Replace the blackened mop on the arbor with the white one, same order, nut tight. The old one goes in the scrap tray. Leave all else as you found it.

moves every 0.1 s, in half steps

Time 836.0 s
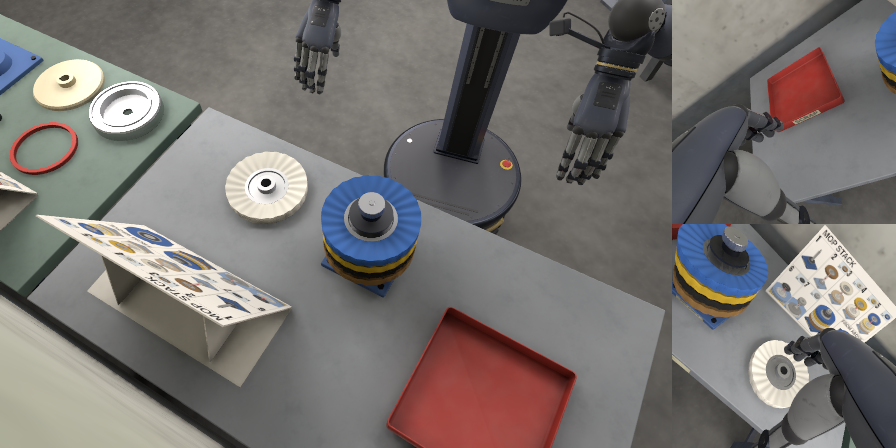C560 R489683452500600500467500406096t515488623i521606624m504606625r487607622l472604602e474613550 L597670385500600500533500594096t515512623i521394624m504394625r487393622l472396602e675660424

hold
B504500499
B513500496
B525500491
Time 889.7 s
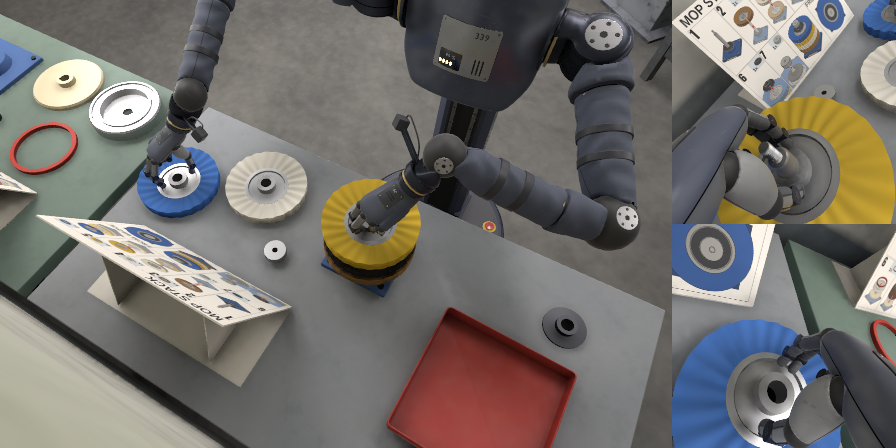C560 R394740425504600493411500454061t515509624i524585626m506585625r490541565l478540559e438658510 L511709374491598517587500549037t515479624i524427625m506427625r490460558l479460553e612684355

R506466501498492498500t500503500i500499500m500499500l501499501 L502404500
R512460500496490497500t500512499i499495499m500494499r500500499l501500499 L502396500r499499498l500499499
R522462500494488497500t500503500i500499500m500498500r500500501l501500500 L513402498500498500500
R535466496494486497500t501512499i500493500m500493499r500500499l500500499 L534416494
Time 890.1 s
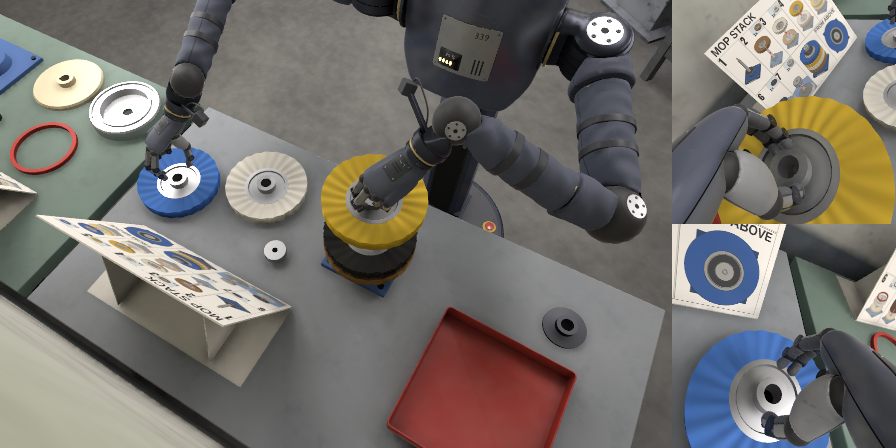C560 R398731425507599490416500446051t515516624i524582625m506581625r490540566l479540559e439658515 L513686374490598517586500550037t515479624i524427625m506427625r490458556l478458551e609673352

R545472496496488497500t500496500i500499500m500500501r500500501l500499501 L561442486r500498499
R549476497496488497500m500501500 L587474479e582488496
R552480495496488497500l500500501 L600498475e603500504
R552484495496488497500i500501500m500501500 L602506475502498500500e609506513
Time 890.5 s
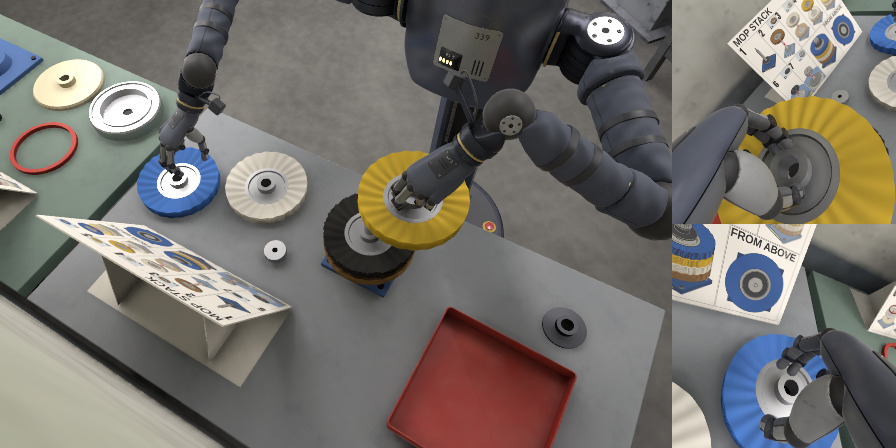C560 R409726423509599488421500439053t515513624i523580625m506581625r490540566l479539560e441659521 L532682369490598517586500551037t515479624i524427625m506427625r490457556l478458551e625670352

R552488495496488497500 L600510477e614506522
R549490497497488495500 L597516479
R549488497497488495500 L593524478
R551490497496488497500 L591536478500498498500
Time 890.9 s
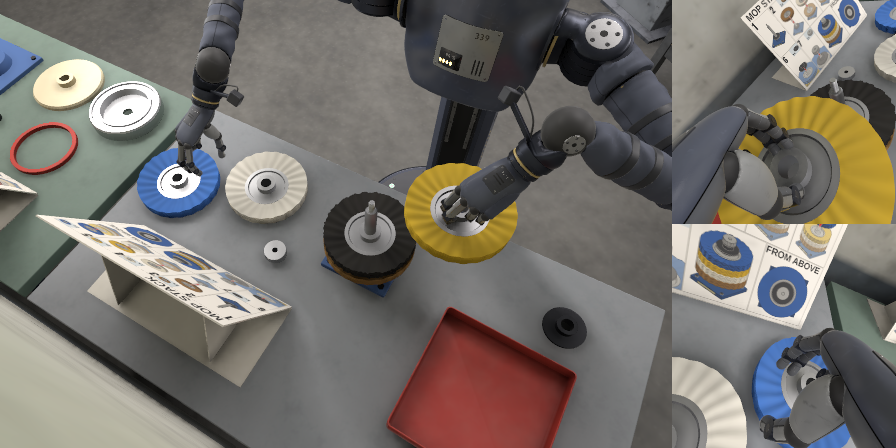C560 R419724423513598487426500432054t515512624i523581625m506581625r490540566l479539560e443659524 L551686365489598517586500551037t514479624i524427625m506427625r490457556l478458551e651672360

R554492495496488497500 L585550480
R552492495497490495500 L576562483
R552494495497490495500 L564574485500498500500
R552496495497488495500 L551582487
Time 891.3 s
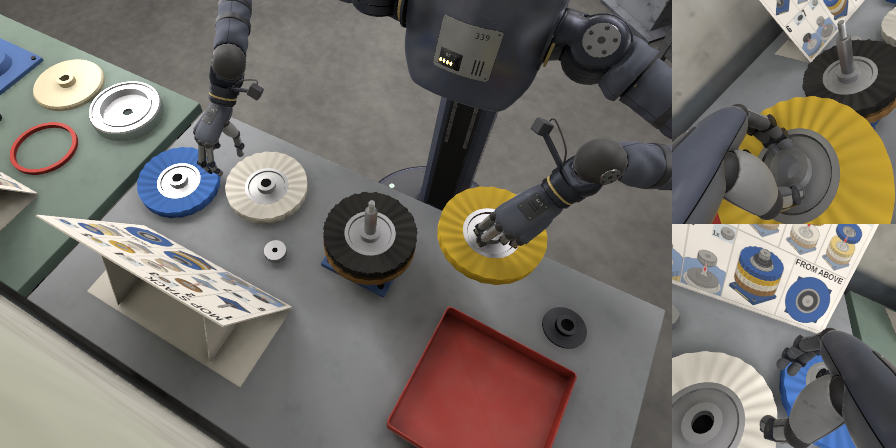C560 R432722422517598485433500426054t515512624i523581625m506581625r490540566l479539560e444660526 L570702361490598517585500553037t514479624i524427625m506427625r490457556l478458551e672670374

R552496495497488495500 L538590491
R552498495497486495500 L528594493
R550502495497486495500 L519596495500498500500
R547506496497488495500 L511598498
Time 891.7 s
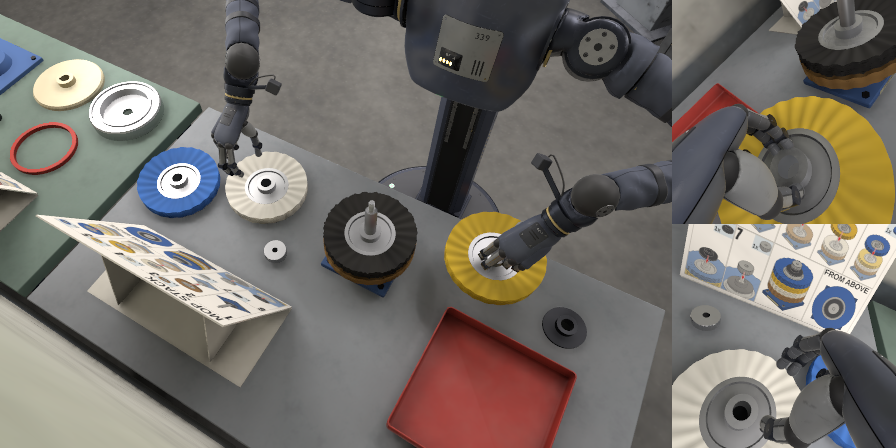C560 R443722421521597485441500419054t515512624i523581625m506581625r490540566l479539560e445660527 L575724360489598517585500553037t514479624i524427625m506427625r490457556l478458551e679669382

R541510497497488495500 L504592501
R529516497496488497500 L502578502
R517516497498492498500 L502558500t502482496i499509498m500509497
R508514499498496498500 L500536502t499500500i500501500m500501500
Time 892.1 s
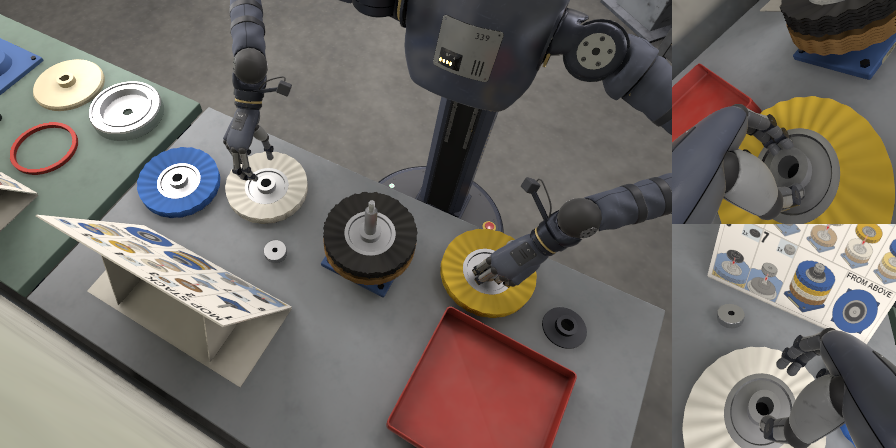C560 R449725420524596485447500415054t515512624i523581625m506581625r490540566l479539560e444660527 L576740360489598517585500553038t514480624i524427625m506427625r490457556l478458551e678675382

L498516502t500501500i500498500m500499500
R500502502 L500504500t500502500i500497500m500497500
Lt500502500i500496500m500496500
Lt500508500i500493500m500492500r500501502l500501501
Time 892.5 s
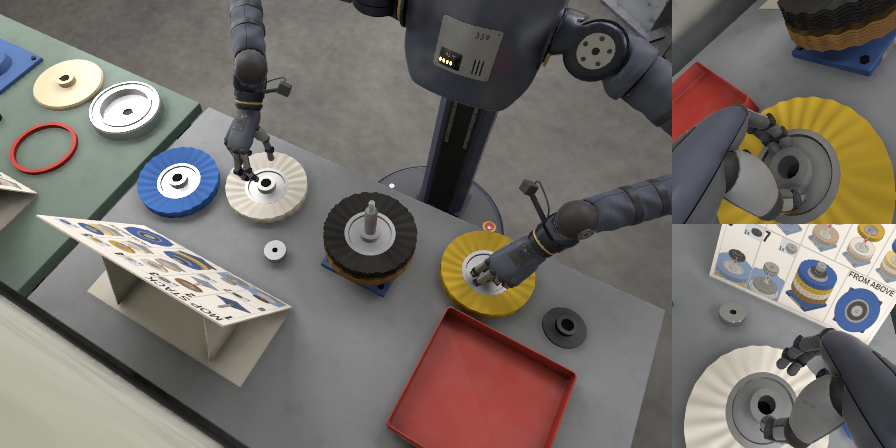C560 R449726420525596484447500415054t515512624i523581625m506581625r490540566l479539560e444660527 L575741360489598517584500553045t514483625i524423626m506423625r490457556l478458551e678676382

Lt501510500i500491500m500491500r500504503l500500503
R500500500 Lt501507500i500494500m500492500r500501505l501502505
Lm500494500r500501503l500501503
R500502500 Lr500499505l501502504
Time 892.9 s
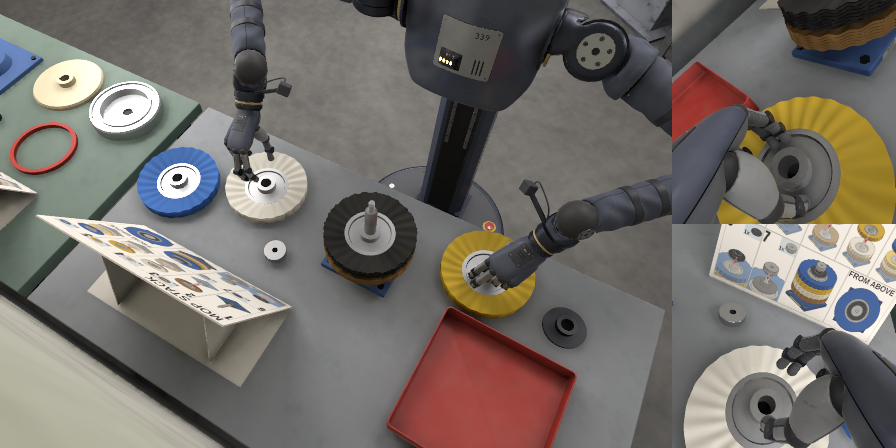C560 R449726420525596484447500415054t515512624i523581625m506581625r490540566l479539560e444660527 L575741360489598517584500554061t515491625i524416626m506415625r490459560l478460556e678676382

Lm501500500
Lt500499500r500499503l501501503
Lm500501500r500500502
hold
L500498500m500501500r500501501
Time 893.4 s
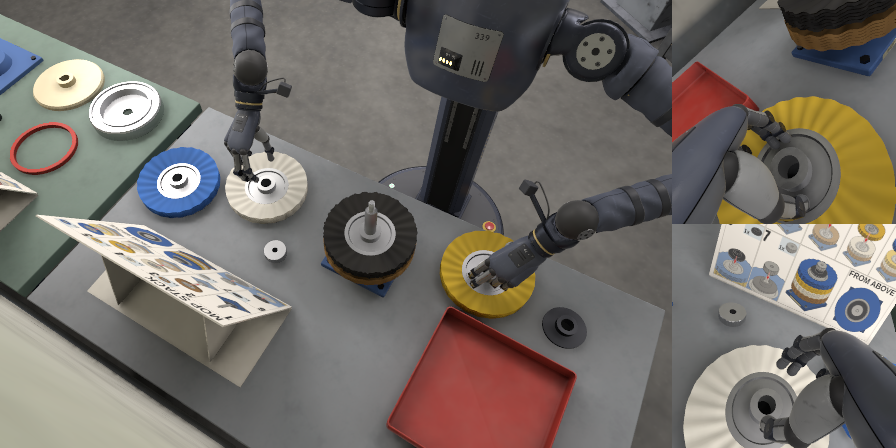C560 R449726420525596484447500415054t515512624i523581625m506581625r490540566l479539560e444660526 L575741360489598517584500554061t515491625i524416626m506415625r490459565l479461559e678676382

L500484500m500501500r500501501
L500466500
L498438500
L493414503502502500500t500497500i500503500m500504500
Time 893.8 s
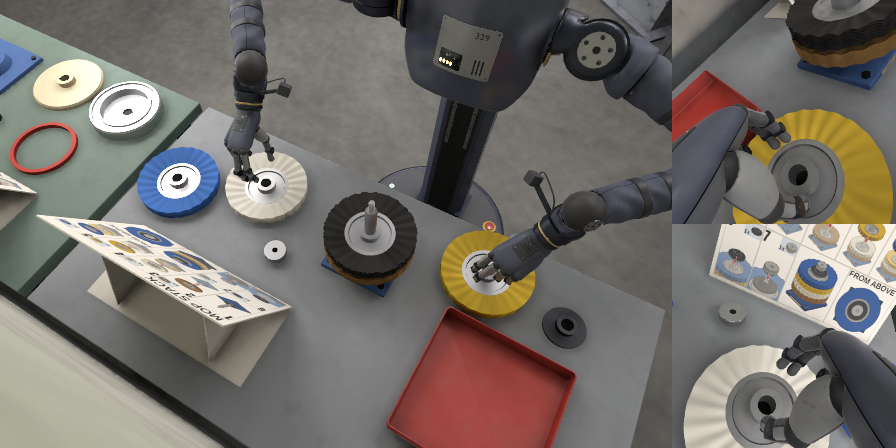C560 R449726420525596484447500415054t515512624i523581625m506581625r490540566l479539560e444660526 L575731360489598517584500553060t515491625i524416626m506416625r490460566l479461559e679673382

L483406505504502503500t500494500m500503500e494474489
L470406507504502503500t500498500
L458410509t500493499i500504499m500504499r500500499
L445418513504502501500t500501500i500501500m500501500r499500500
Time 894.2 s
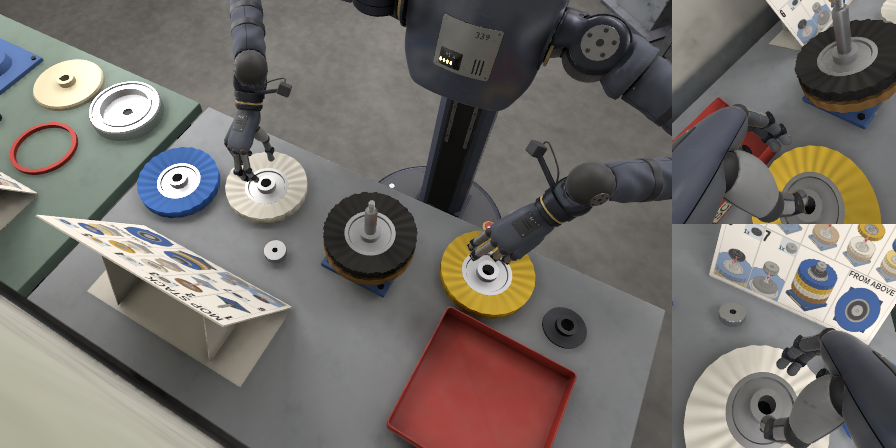C560 R449726420525596484447500415054t515512624i523581625m506581625r490540566l479539560e444660526 L568711362488597519585500552049t515485624i524421625m506420625r490460565l479461559e675671377

L434428515504502501500i500499500r500500501
L424436517504502501500t500503500r500500501
L416446518502502502500m500499500
L411454521502502502500
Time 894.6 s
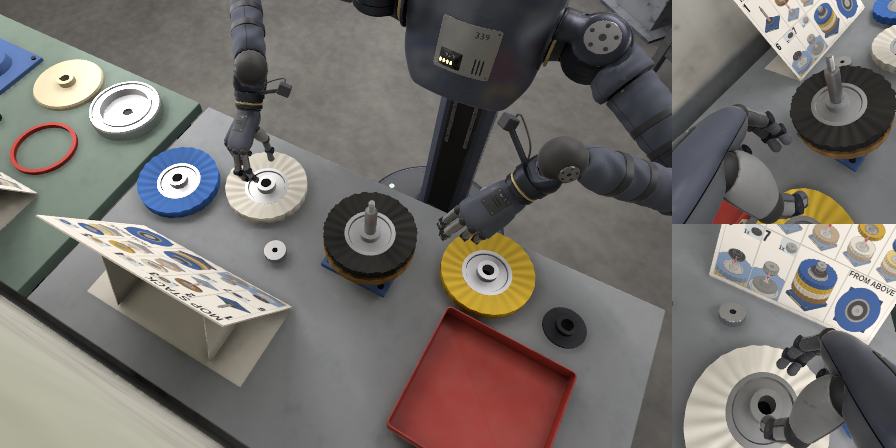C560 R449726420525596484447500415054t515512624i523581625m506581625r490540566l479539560e444660526 L553698365488597521586500551053t515487624i524419625m506419625r490460566l479461559e657677364

L409462522
L407468522502502502500
L406472524504502503500
L406474524e394488477
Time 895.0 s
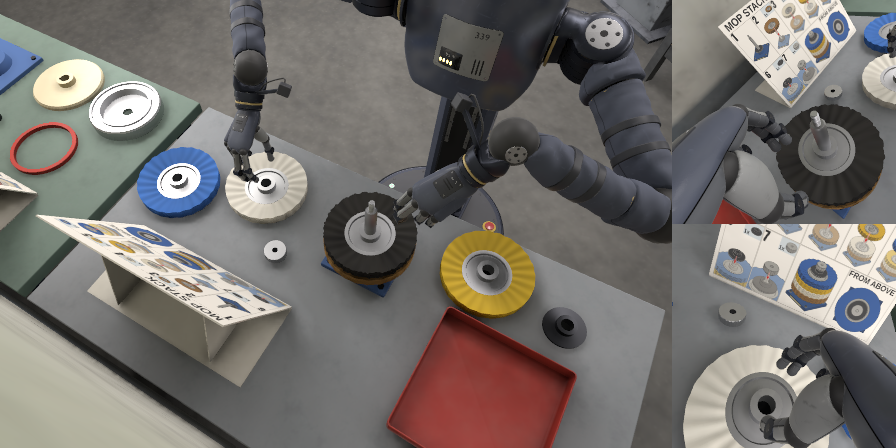C560 R449726420525596484447500415054t515512624i523581625m506581625r490540566l479539560e444660526 L532691370487596524587500550054t515487624i524419625m506419625r490460566l479461559e632678355

L407478522502500502500e397482486
L413484521
L436496515502502502500
L464504508
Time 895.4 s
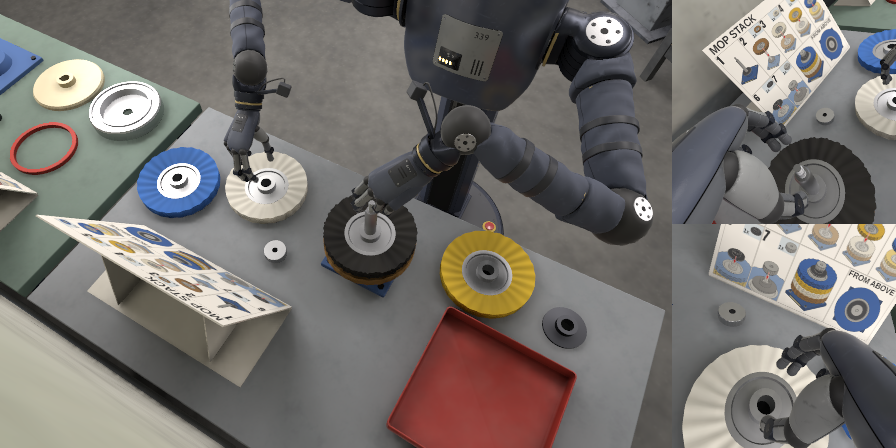C560 R449726420525596484447500415054t515512624i523581625m506581625r490540566l479539560e444660526 L512688374487596525587499549054t515487624i524419625m506419625r490460566l479461559e612675353

L487506504
hold
L500500500
hold
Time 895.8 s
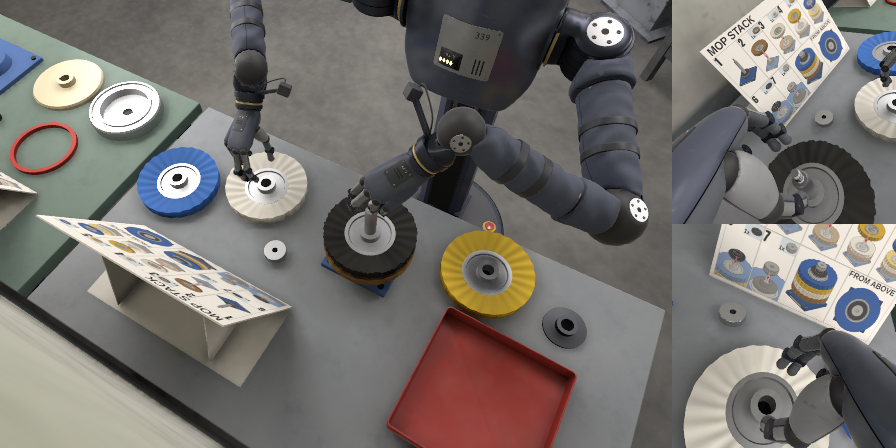C560 R449726420525596484447500415054t515512624i523581625m506581625r490540566l479539560e444660526 L512688374486596525587500549054t515487624i524419625m506419625r490460566l479461559e611676353

L500502500
R500506500 L500514500
R500512500 L500530500
R500526500 L500556500
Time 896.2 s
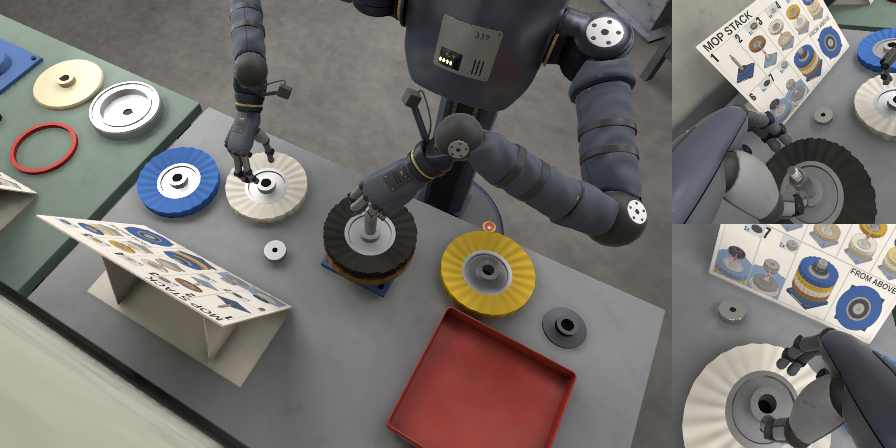C560 R449728420525596484447500415054t515512624i523581625m506581625r490540566l479539560e444660526 L511692374486596525587500549054t515487624i524419625m506419625r490460566l479461559e611678353

R502538500500498500500 L500578500
R502542500 L500590500
R500542500 L500592500
R500534500 L502580500
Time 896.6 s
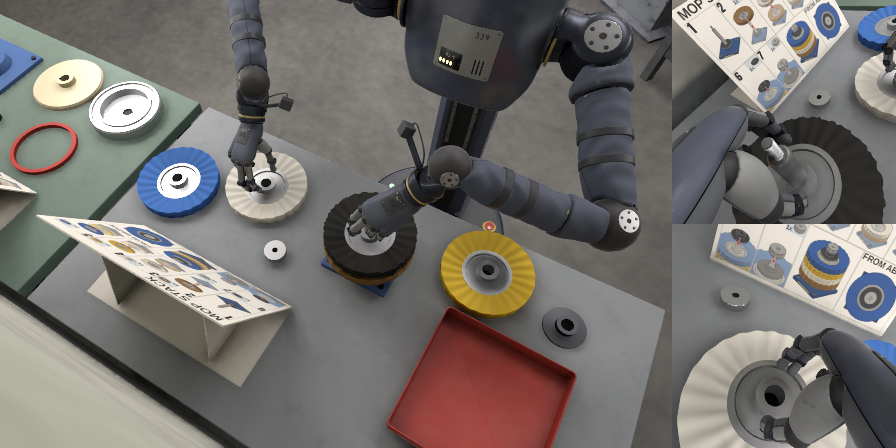C560 R449738420525596485448500415054t515512624i523581625m506581625r490540566l479539560e442660523 L511713374486596525587500549054t515487624i524419625m506419625r490460566l479461559e615688357

R502524500t500505500i500496500m500496500 L502562500t500495500i500504500m500504500
R500516500t500506500i500495500m500495500 L500542500i500505500m500505500
R500510500i500495500m500495500 L500526500t500495500i500505500m500505500
R500504500t500504500i500496500m500495500 Lt500496500i500505500m500505500
